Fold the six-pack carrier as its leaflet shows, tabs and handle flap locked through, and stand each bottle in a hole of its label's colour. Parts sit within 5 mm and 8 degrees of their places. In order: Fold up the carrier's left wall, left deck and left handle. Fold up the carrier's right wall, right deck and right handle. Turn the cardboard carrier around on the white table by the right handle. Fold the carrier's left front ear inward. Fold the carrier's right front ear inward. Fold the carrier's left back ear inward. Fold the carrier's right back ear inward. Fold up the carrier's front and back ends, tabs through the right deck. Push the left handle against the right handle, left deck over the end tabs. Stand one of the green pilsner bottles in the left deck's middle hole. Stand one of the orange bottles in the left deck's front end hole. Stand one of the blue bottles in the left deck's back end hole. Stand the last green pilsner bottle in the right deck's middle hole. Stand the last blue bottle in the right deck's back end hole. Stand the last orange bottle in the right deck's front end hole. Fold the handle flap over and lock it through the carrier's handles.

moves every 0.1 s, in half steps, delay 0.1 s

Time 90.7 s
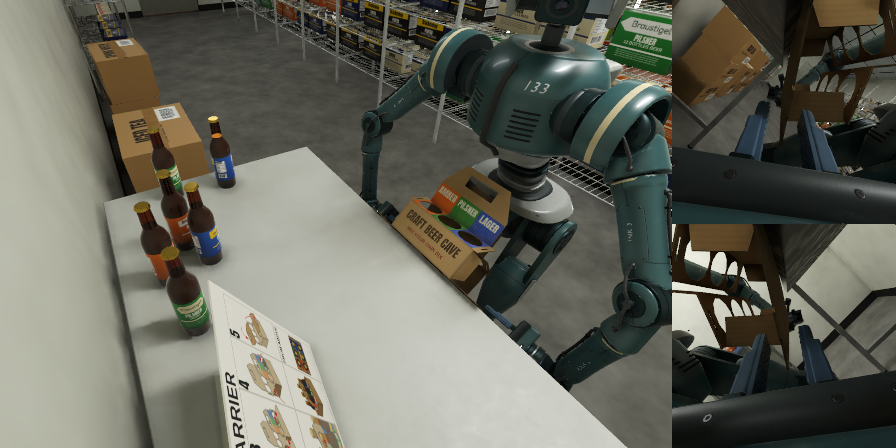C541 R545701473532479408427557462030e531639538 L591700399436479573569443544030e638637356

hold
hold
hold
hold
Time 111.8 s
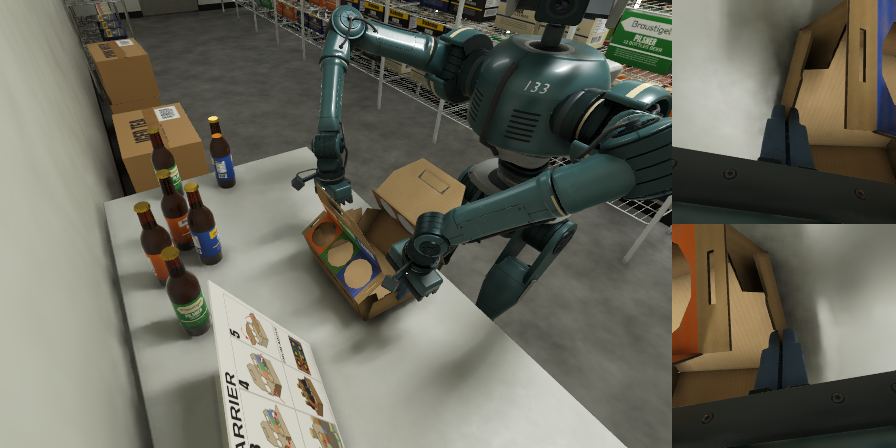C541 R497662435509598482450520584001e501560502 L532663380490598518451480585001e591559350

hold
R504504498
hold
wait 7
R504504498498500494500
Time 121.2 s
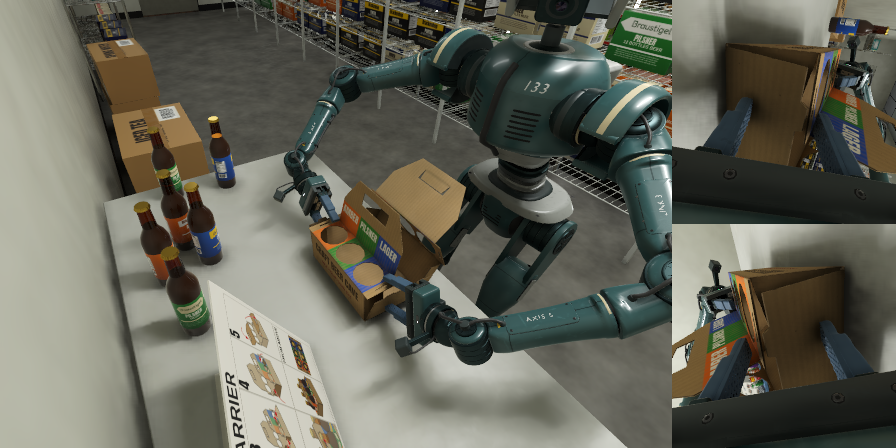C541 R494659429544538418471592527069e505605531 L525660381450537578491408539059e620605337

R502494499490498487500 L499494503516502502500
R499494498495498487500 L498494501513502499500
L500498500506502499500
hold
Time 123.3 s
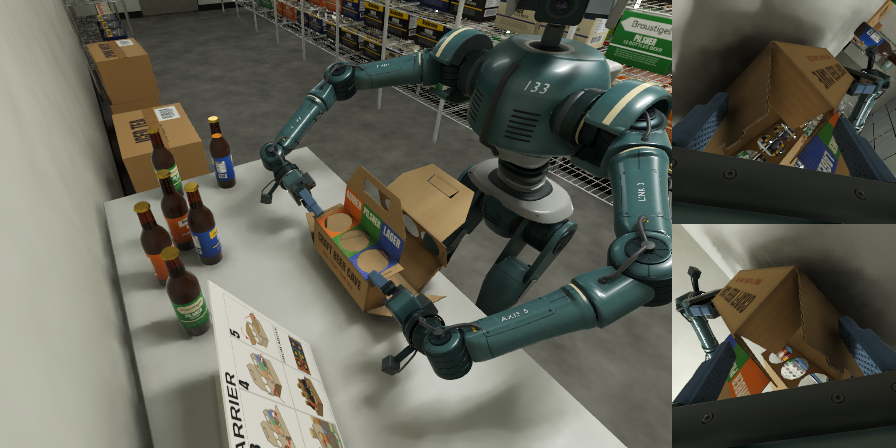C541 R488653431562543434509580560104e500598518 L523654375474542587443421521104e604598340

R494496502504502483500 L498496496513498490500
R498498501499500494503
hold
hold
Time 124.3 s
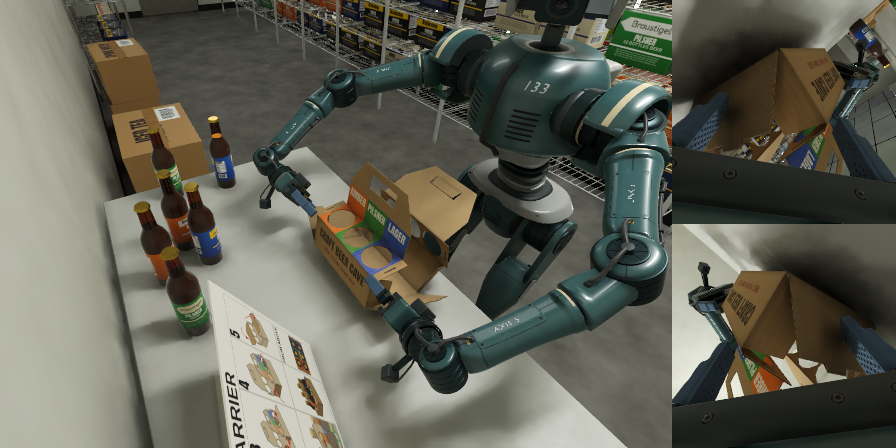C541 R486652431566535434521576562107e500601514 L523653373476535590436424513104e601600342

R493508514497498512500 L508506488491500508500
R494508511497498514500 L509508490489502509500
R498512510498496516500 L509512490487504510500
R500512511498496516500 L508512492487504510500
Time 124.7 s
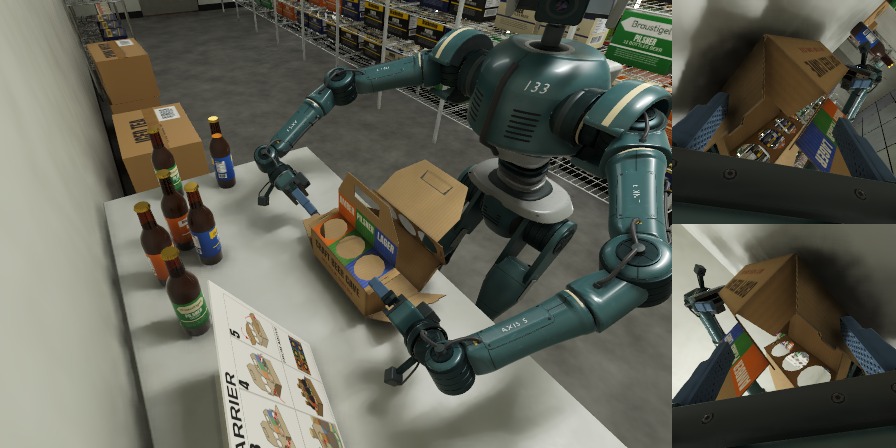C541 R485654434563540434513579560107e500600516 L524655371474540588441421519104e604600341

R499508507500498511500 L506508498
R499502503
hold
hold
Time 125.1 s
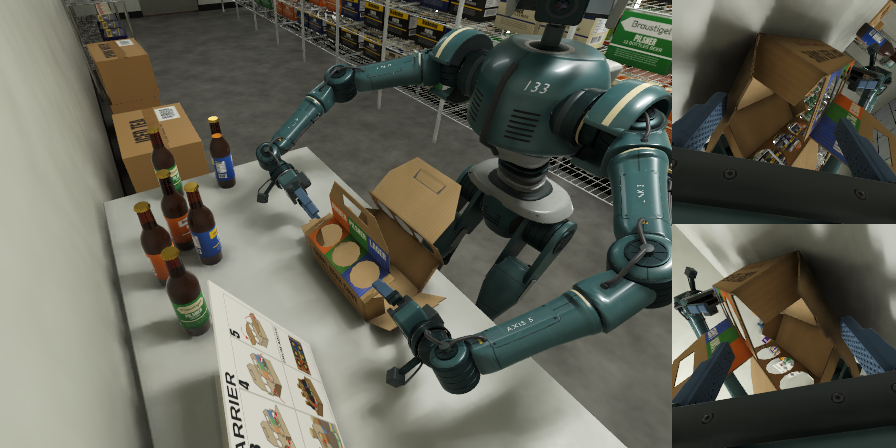C541 R485656435561545435506580560107e500599518 L525656370474544586446420524107e606599340

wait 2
R505502502505498491500 L510502502505500491500
R509502505510498483500 L518502506510498483500
R511502506511498480500 L520502507511498480500e502496499
R511500506511498480497 L520502507514498481497e500496500
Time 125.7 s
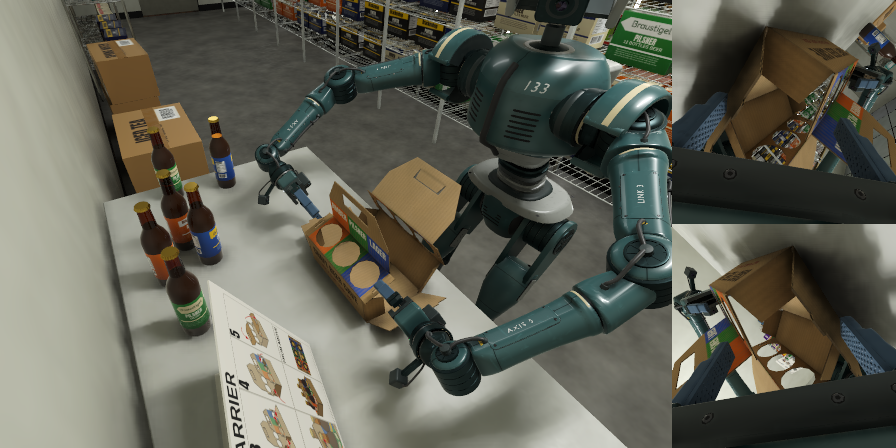C541 R486656436565543437510577563107e500600517 L527657371476542587440423521107e606599340

R510496502511498480500 L516496506512498482500
R509490496509498481500 L509492507511498485495
R507482491505500487500 L500484511511498489500
R509480485504502490495 L491480515509498490496
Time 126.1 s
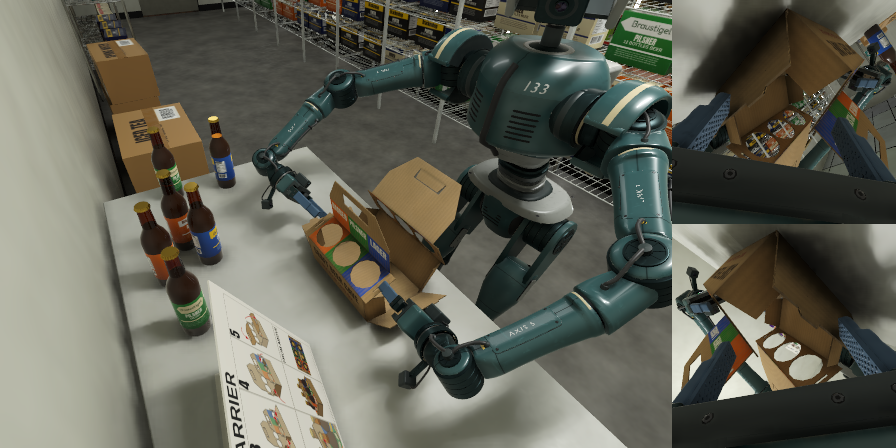C541 R488655436571537441521569569104e500601513 L531656372480538590430430513103e606599340

R510480483505500491500e497488488 L486478519507500491500
R511484480503500492494e498488486 L487482521506500493494
R513488479501504491500 L489490520507496497500
R515494479496506491495 L489494520509494501495
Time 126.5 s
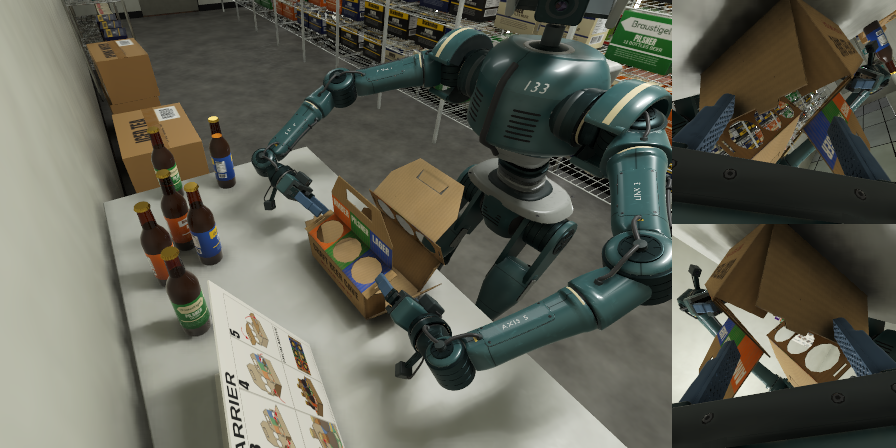C541 R490651433574534442526566571093e500599510 L529652376482534592425435509093e604598340

R514500481492510492500 L489500520510490504500
R512504482489514494500 L489506520510486509500
R510510487486514497500 L493512514509486511500
R508514492483512501505 L496514510505488513505
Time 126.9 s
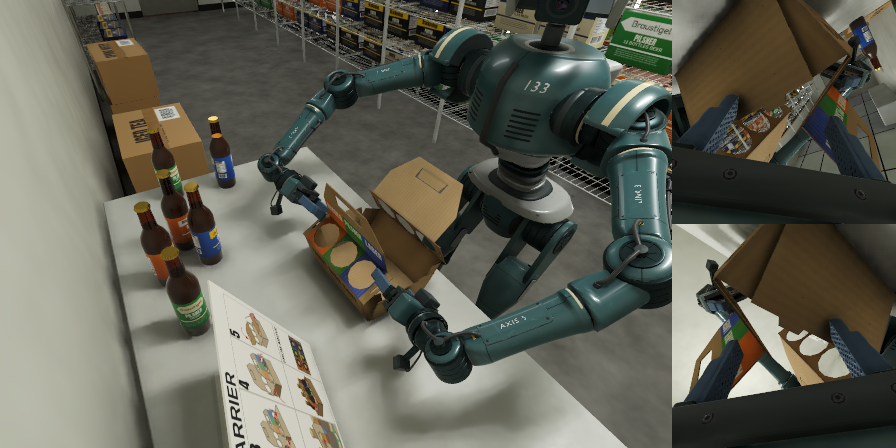C541 R493651428571527435535567565088e500602513 L526652380474526593427432498088e606600340

R507518495484510504500 L499518507503490516500
R503516497485508506500 L500518504500494515500
R502510499492504506500 L499510503500496511500
L498504501500498504500
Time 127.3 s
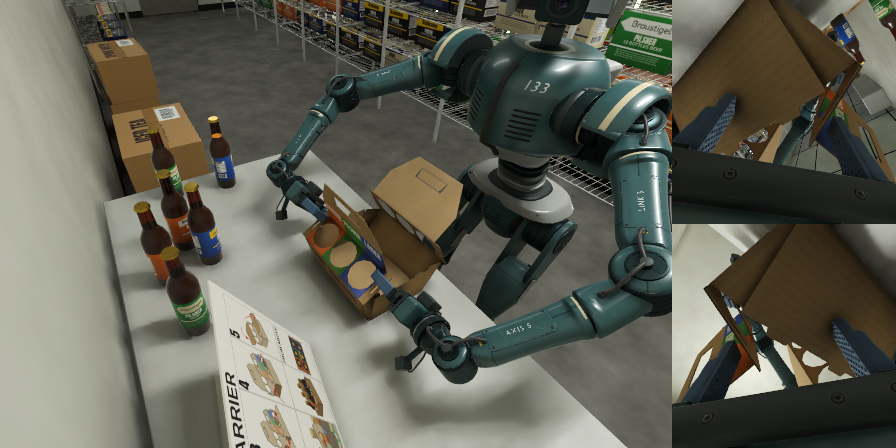C541 R495654427565520427537575554093e502606516 L526655382465520591435425492093e609605340

hold
L500500500
hold
hold
R503502501498498505494 L502500504493502505493
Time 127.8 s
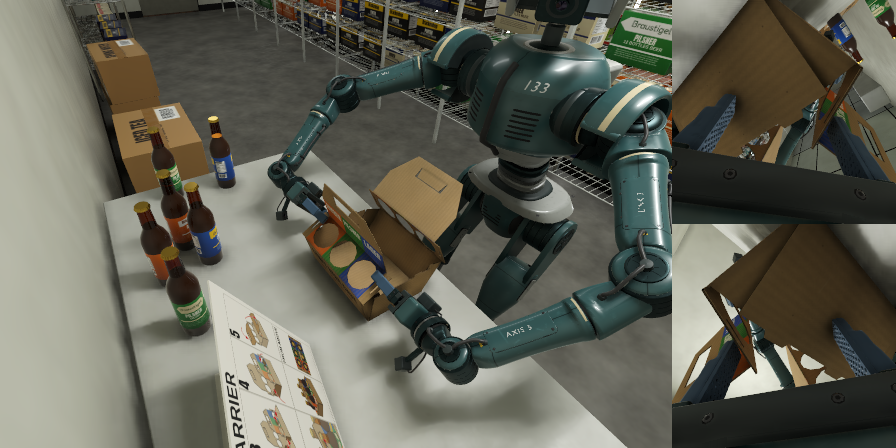C541 R495654427565520426537576553093e502606517 L526656382464520591436423491093e610605340

R504504505497496512490 L504502509487502510489
R505504507495496515500 L506502508486502513500
R507502506494496516496 L505502507487502514495
R506502504493498518500 L504502505487502516500
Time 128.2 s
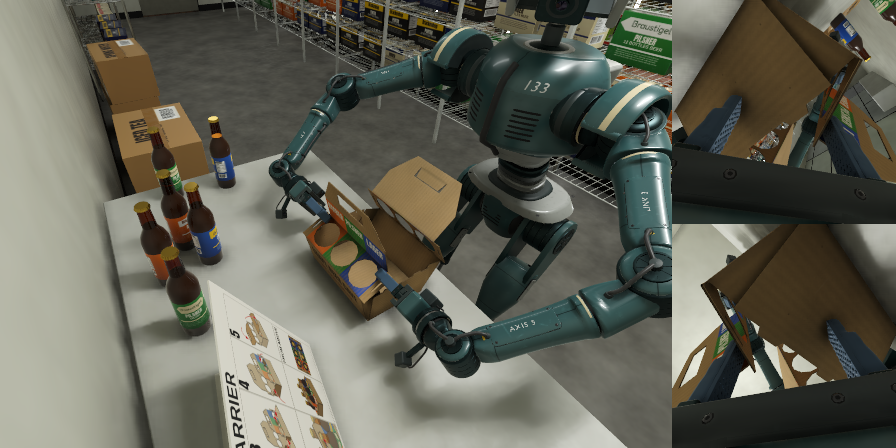C541 R496655428565524428528581552079e502605518 L527656384464525590443418499078e611604339

R507502501493498518496 L506502504487502516496
R508504503493498518500 L509504505485500515500
R506504504493498518495 L507506506486500513496
R506506504494498518500 L506506504486502513500
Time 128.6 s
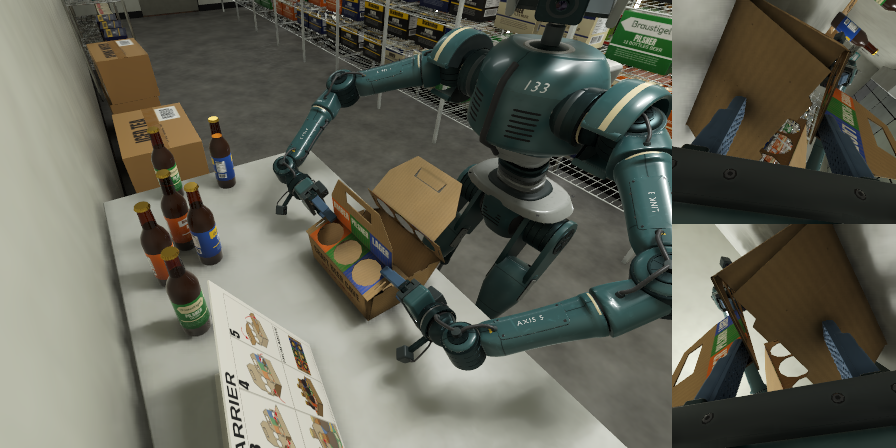C541 R497656429562529427515586548071e502604522 L528657385461530587453412509070e615603338

R506506504494498518497 L506506504487502514497
R508504503493500518500 L505504502487502514500
R505504502493500518497 L506504504487502514497
R505504502493498518500 L504504505485500515500
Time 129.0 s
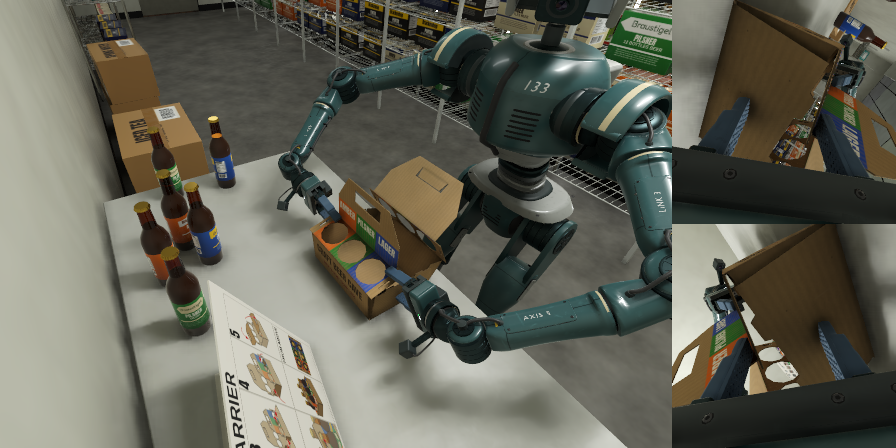C541 R498657430558534426502590544064e503603526 L529658385459534584463409519064e618602337

R505504502494498516500 L503506503486500513500
R503504503498500510500 L503502501492500508500
L501500502
hold
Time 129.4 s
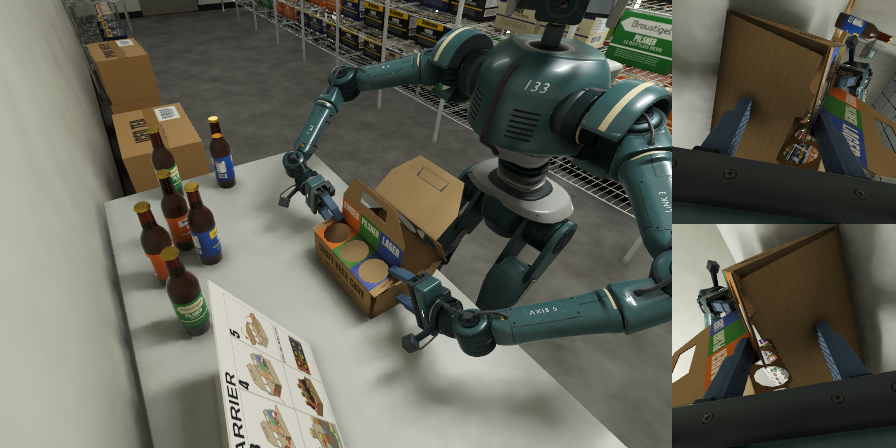C541 R499658430555537425493591541064e503603528 L530658386456537582470408526064e621602336

hold
R500496500495500498506 L499498503503500503505
R498494501490502498500 L497496503505500507500
R498498501493502499500
R502500499496500500500 L499500503502498504500
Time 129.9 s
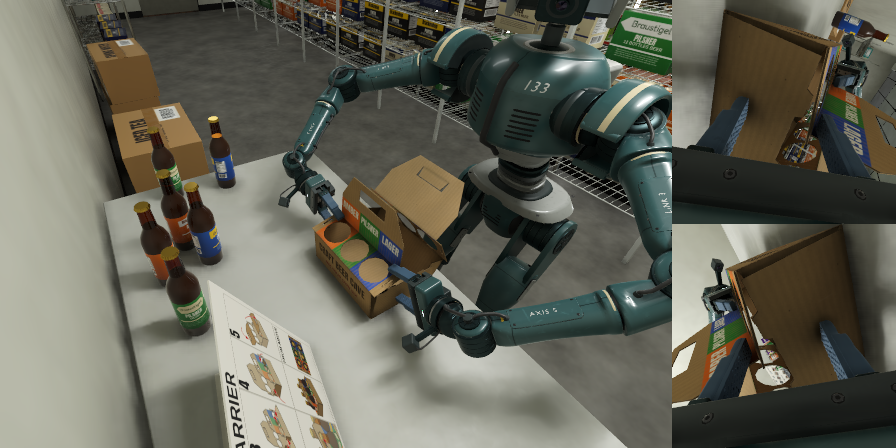C541 R499657431555535424494592538070e504604529 L530658386455535582472407524069e621603337

R504500498493500505500 L502500504499498507500
R504502500493500509500 L503502503496500510500
R503502503494500511497 L503502503494500511500
R503502501493500509497 L502502504494500511500
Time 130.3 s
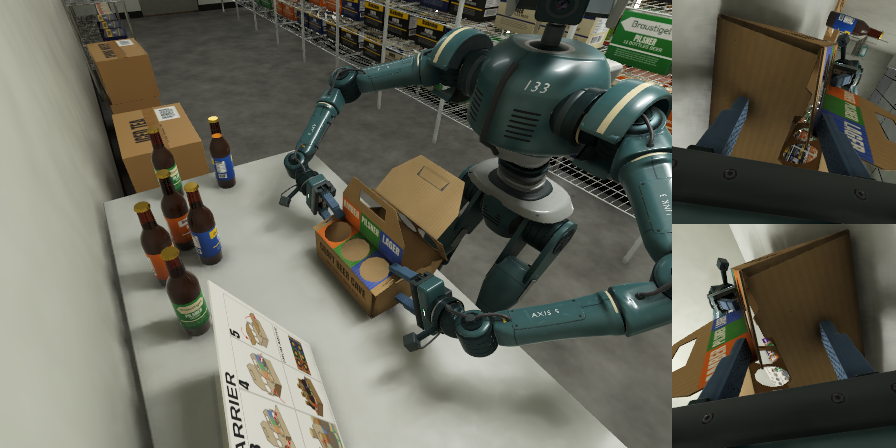C541 R499657431554533423491594534070e504605530 L530658387453533582477406525069e623604337

R503500497494500502497 L500500504498500505500
R504502494498500496490 L496502506502500499488
R504506494506500499500 L495506504498500494500
R507510495510498504500 L496508506493502494500
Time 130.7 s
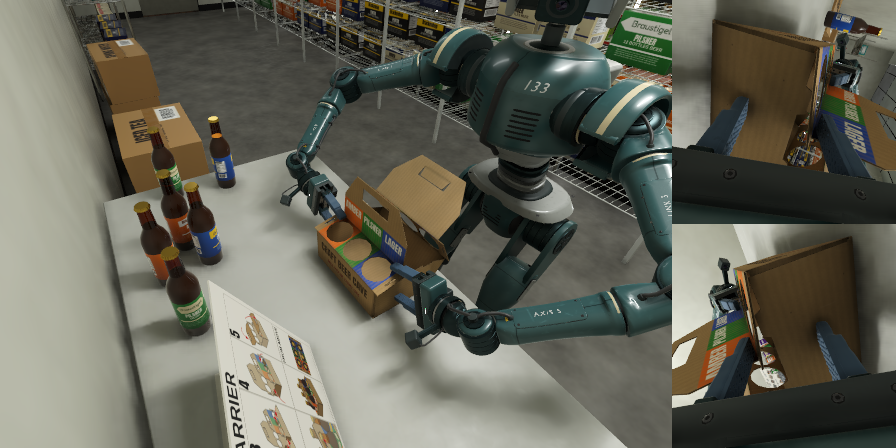C541 R499658431553533421488594531058e505605531 L530658387451533581481406527067e623605337

R505506496508498503500 L497506508494502496500
hold
hold
hold
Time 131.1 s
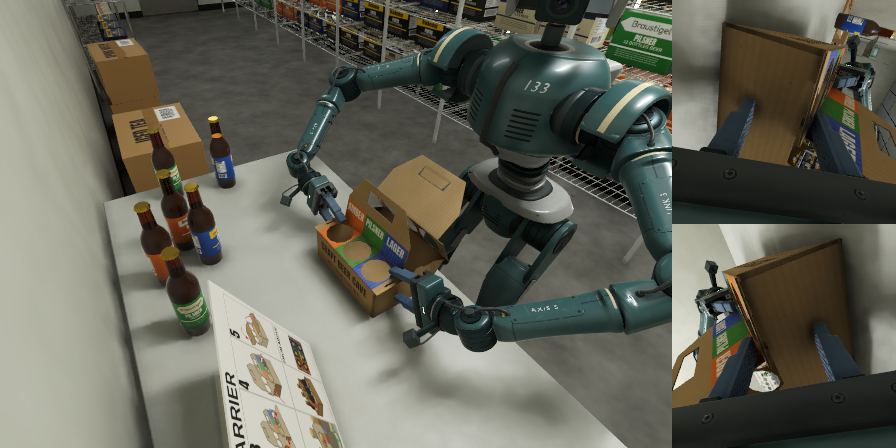C541 R500659431552539424485592537057e504604530 L530660387453539579478408532057e622603336

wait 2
R503504497498500501497 L500504504501500502497
R503508497497500503500 L500508504500500504495
R504510498496500502496 L500510504500500504500
R504510498496500502500 L500512504499500503500
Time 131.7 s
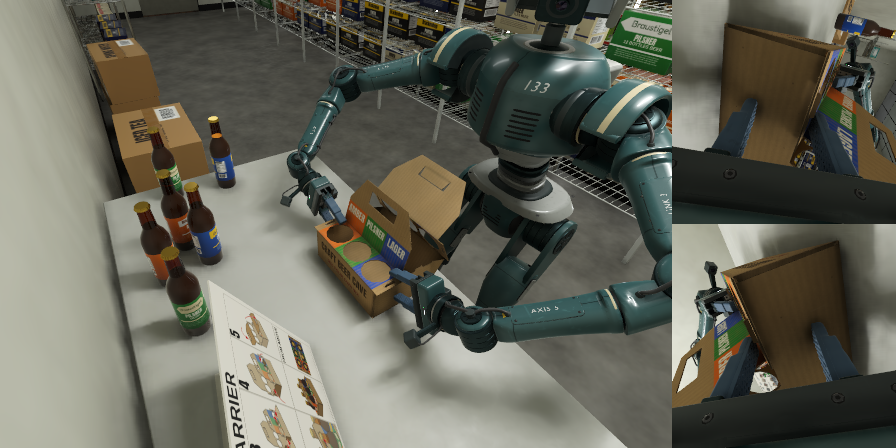C541 R500660431552539424484592536055e504604531 L530660387452538579479408532053e623603337

R506512498 L498512505499500503500
hold
hold
R498500505502498499511 L501510506502500495500
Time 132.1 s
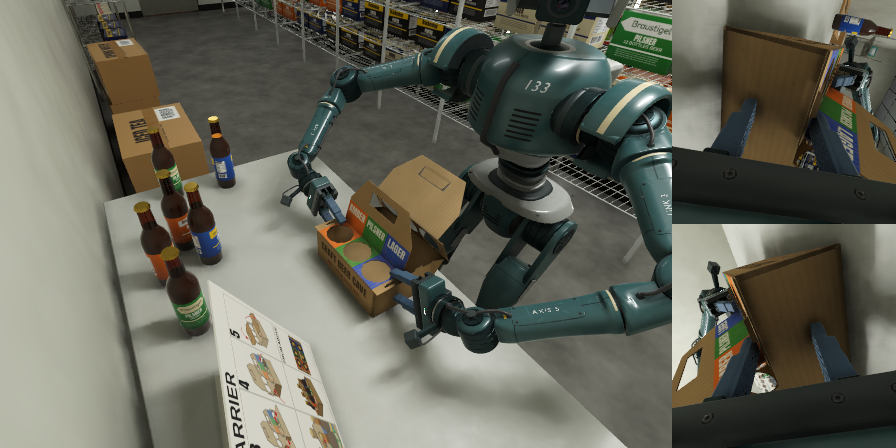C541 R499660431551538423483592534052e505605531 L530661387451537579482407533054e623604337

R489490515e497484508 L501510506505500491500
R471474539e499474522 L502512506504500490500e489496500
R461458558503500501489 L503512503504500490500
R478444555509500505500 L503512503504500490500
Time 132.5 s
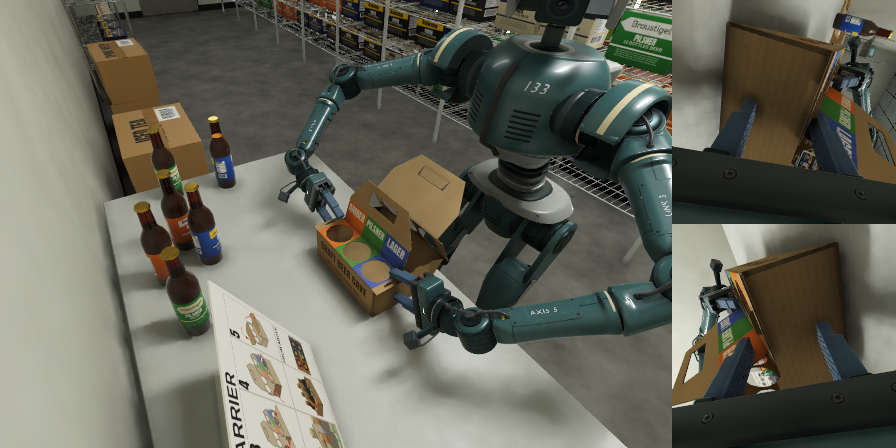C541 R497657435551538423483592535063e504602533 L530661388453537580478407530054e622604337

R505438542513500510477 L503512503504500490500
R529444531517500514500 L503512503504500490500
R546456526520500516482 L503512503504500490500
R559472527521498515500
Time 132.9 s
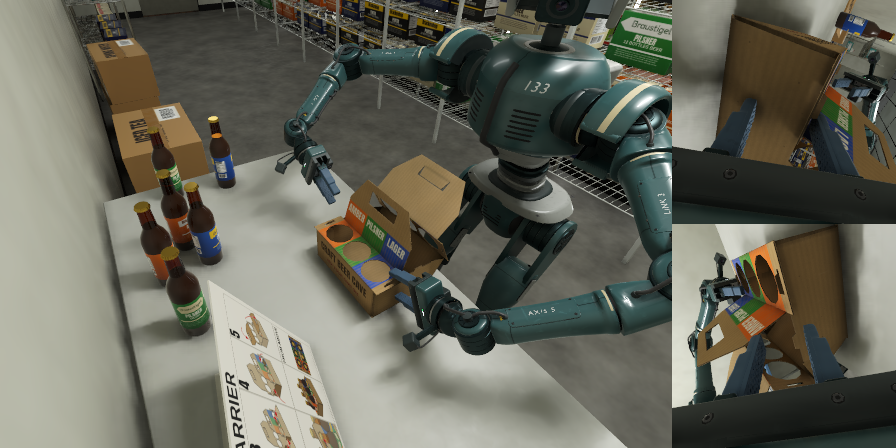C541 R497645445548549427477587543039e507591545 L531661388455537581472408527054e621603337

R567486530521498515483
R572498532520498516500
R575504533520498516483
R575504533521498515500
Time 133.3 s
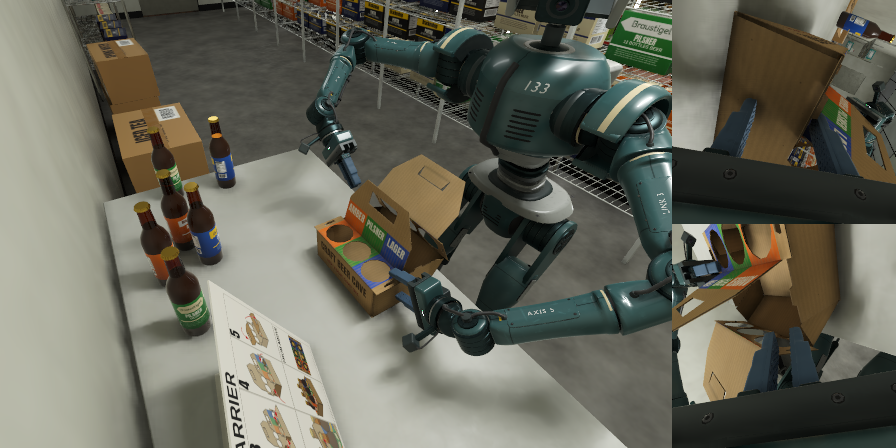C541 R511641452541565436466576556013e513584555 L531661388456537582470408525054e620603337

R572504530519500514500
R543504519512500508500e512486512
R514502507
hold
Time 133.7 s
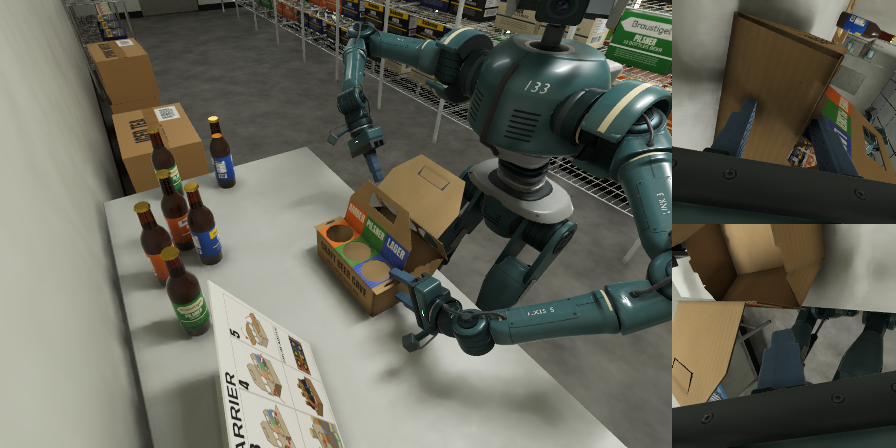C541 R526642458534576445459565564000e517581560 L531661388456537582471408525054e620603337

hold
hold
R511502474
R523504451
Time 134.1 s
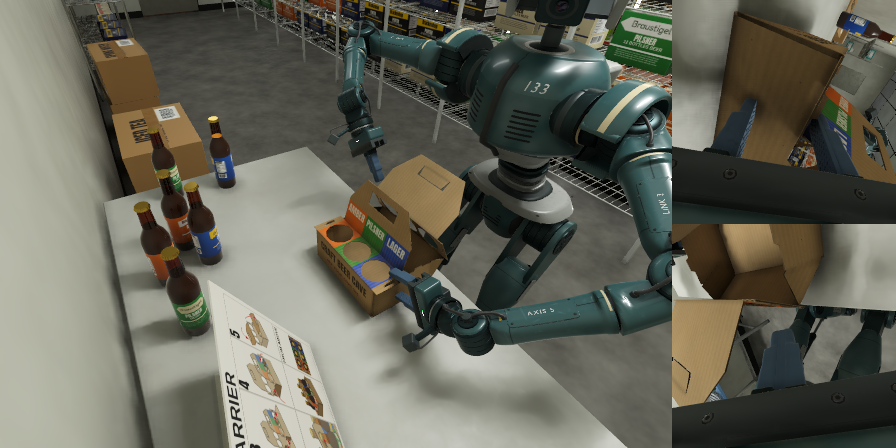C541 R526642458535576446459564565000e517580560 L531661388456537582471408525054e620603337

R515502448
R498498460
R485500474
R479502481
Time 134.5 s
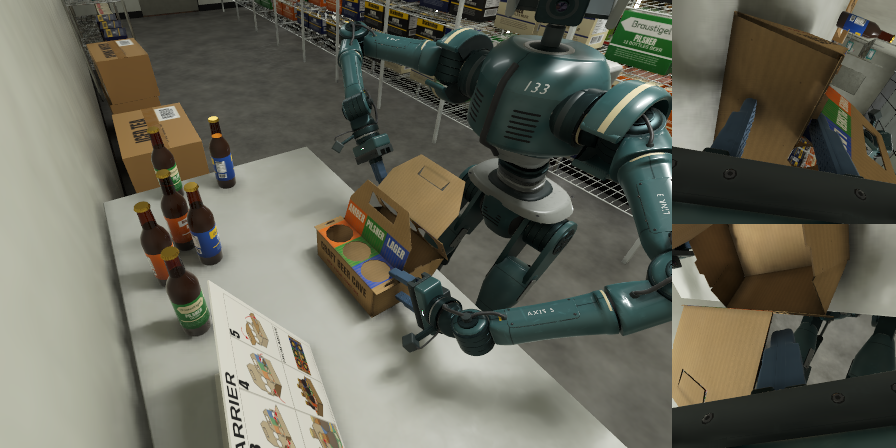C541 R528642448535577446459564565000e510579550 L531661388456537582471408525054e620603337

R478502483
R476504484
R477506486
R479506485
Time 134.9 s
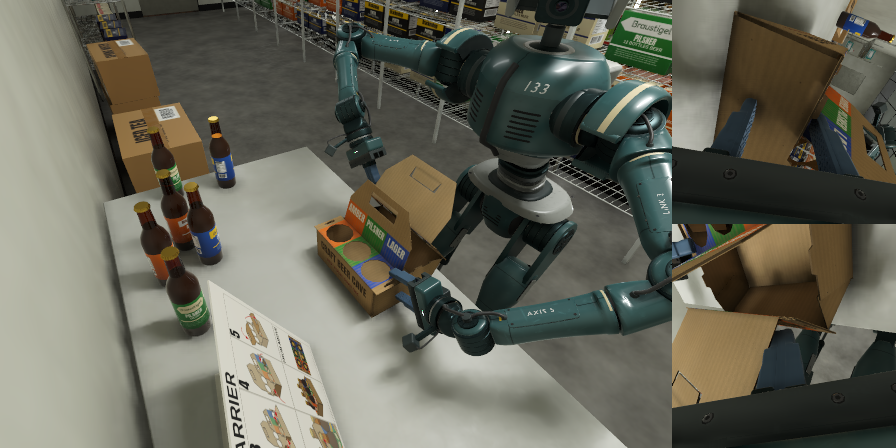C541 R523642444535576446459564565000e507579546 L531661388456537582471408525054e621603337

R479506485
R479504485
R476504484
R476506484
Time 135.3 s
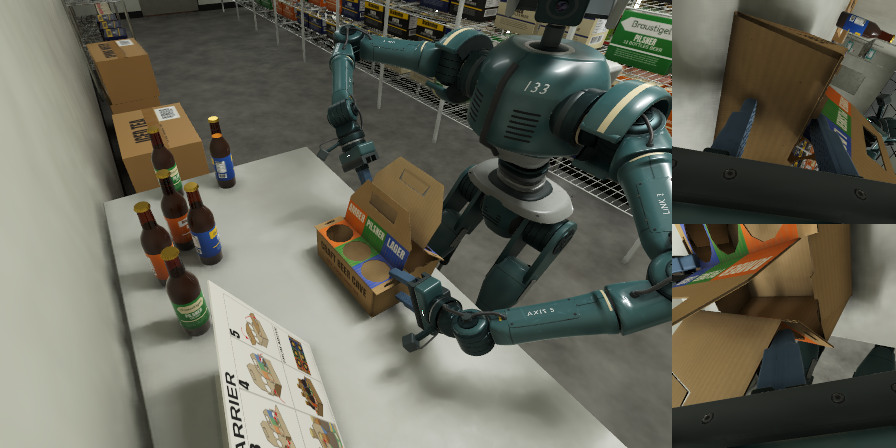C541 R519643441535576446459565565000e506580543 L531661388456537582471408525054e621603337

R479508485
R479508485
R479508485
R479510485
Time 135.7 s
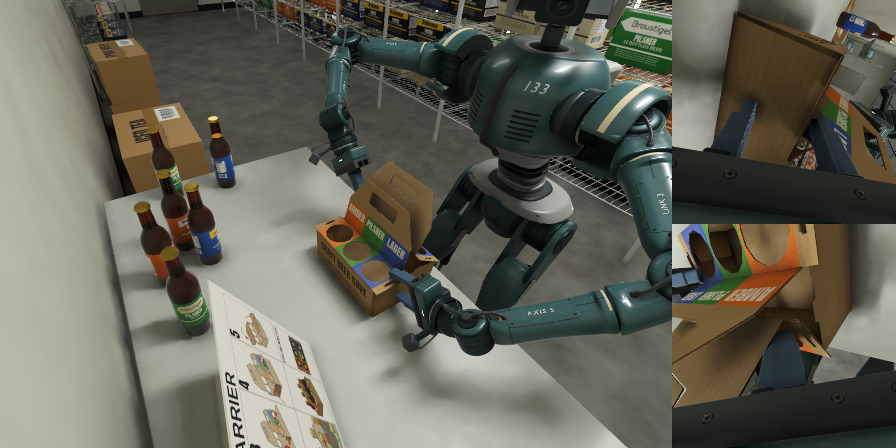C541 R514645438535576446459565565000e504581539 L531661388456537582471408525054e621603337

R479512485
R479512485
R479512485 L503514501
R481514486
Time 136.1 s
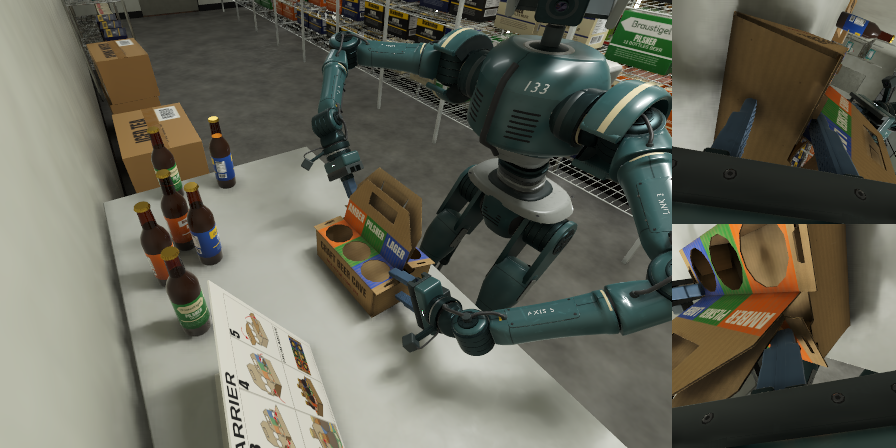C541 R509647436535576446459565565000e503582536 L531661388455537582471408525054e621603337

R486520488
R490524491
R493522494
R498520494e497498493
